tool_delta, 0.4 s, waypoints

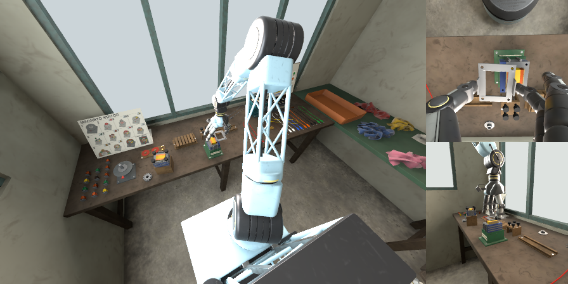R 46 747 722, 0 100 0, -95 0 -30, 74, tips 0 -51 176, 30 100 174, 0 46 178, -30 100 174. Camera 925, 0 76 65, 100 0 0

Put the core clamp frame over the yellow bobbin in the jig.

R499548512499501493485t500515498i500500500m500478496r500500500
